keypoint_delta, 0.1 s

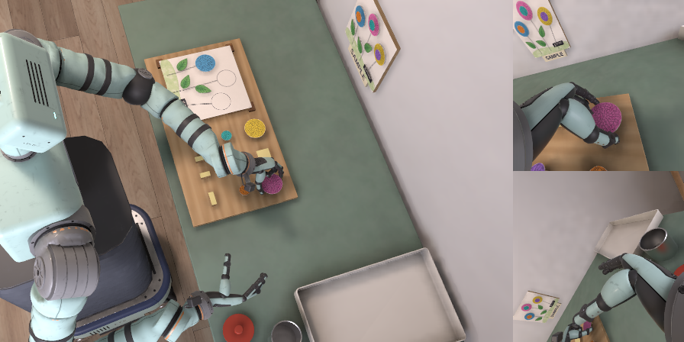R 92 1264 270, 41 -5 91, 85 38 -36, 81, tips 13 -10 103, 18 89 104, 3 90 105. L 174 1429 541, 32 89 -33, -72 0 -69, 40, tips 13 -3 104, 12 -75 105, 5 -37 63. Base. Camera 1465, 9 92 37, 100 -9 0

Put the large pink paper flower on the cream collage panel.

R500500500500500500500500500 L500500500503500503496500496t500497500i500504500m500500498 B500500500
